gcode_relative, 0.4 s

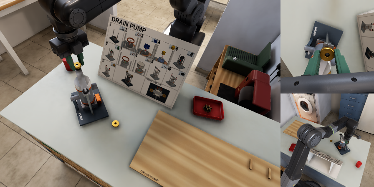R 663 -240 202, 0 0 -100, -98 20 0, 28. Base. Camera 962 153 646, -55 -22 -80, -48 88 9

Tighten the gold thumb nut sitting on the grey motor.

G91 G1 X0.2 Y0.1 Z-0.2 A0.0 B-0.1 C-51.3 S19.6
